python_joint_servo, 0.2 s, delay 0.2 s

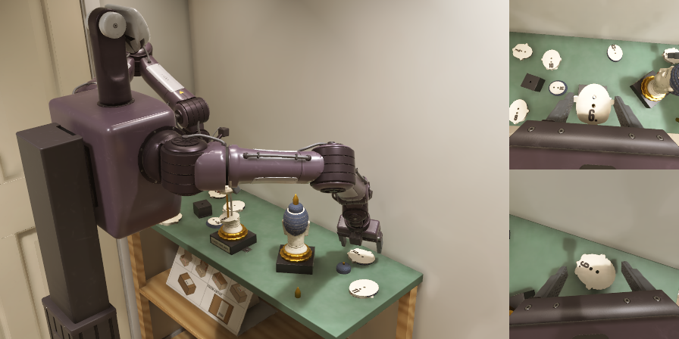R joints 86 39 -123 73 -25 0 -76, 655 -230 48, 45 21 -87, 42 -91 0, 94. L joints 111 32 -117 131 -70 -26 6, 436 106 204, 50 0 -87, -1 -100 0, 70. Torso joints 785. Base. Camera -513 -1117 948, 60 69 -41, 75 -66 -3
right.servo_j([1.500, 0.676, -2.152, 1.273, -0.437, -0.006, -1.322])
right.gripper.move(0.094)
left.servo_j([1.936, 0.553, -2.041, 2.283, -1.220, -0.462, 0.102])
left.gripper.move(0.070)
torso.move(0.785)
base.move(0.000, 0.000, 0.000)

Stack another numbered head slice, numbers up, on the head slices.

left.servo_j([1.898, 0.545, -2.066, 2.266, -1.195, -0.510, 0.088])
left.gripper.move(0.064)
